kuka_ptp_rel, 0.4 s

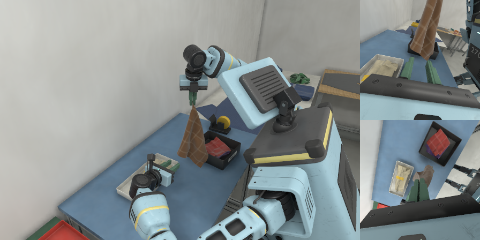R joints 162 -9 -94 44 119 -114 111, 497 32 372, 10 -13 -99, -82 -57 -1, 2. L joints 96 67 -66 103 155 -58 -79, 490 200 149, 0 -98 -21, -100 0 0, 32. Torso joints 363. Base. Camera 37 838 821, 47 -72 -50, -84 -54 -1

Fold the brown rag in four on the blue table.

R: PTP_REL {A1 -0.44, A2 1.82, A3 3.05, A4 2.81, A5 -2.14, A6 1.27, A7 -12.26}
R: GRIP(0.0)
L: PTP_REL {A1 -0.03, A2 0.03, A3 0.01, A4 -0.01, A5 0.04, A6 -0.03, A7 -0.05}
